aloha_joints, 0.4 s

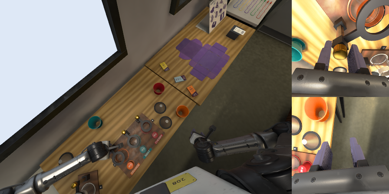R joints -5 64 -77 135 -19 -93 -50, 142 -330 229, 39 -39 -83, -70 -71 0, 40. L joints 32 52 -91 121 33 -72 -27, 248 221 182, 1 0 -100, -96 28 0, 36. Torso joints 639. Base. Head -20 69. Camera 212 -19 962, 34 -12 -93, -34 -94 0
[0.564, 0.915, -1.594, 2.116, 0.572, -1.252, -0.472, 0.38, -0.087, 1.120, -1.347, 2.363, -0.335, -1.620, -0.866, 0.42, 0.639, 0.000, 0.000, 0.000, -0.349, 1.200]

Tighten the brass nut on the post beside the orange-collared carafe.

[0.383, 0.902, -1.368, 2.112, 0.556, -1.324, 0.290, 0.38, -0.087, 1.121, -1.347, 2.364, -0.335, -1.621, -0.866, 0.42, 0.639, 0.000, 0.000, 0.000, -0.348, 1.200]
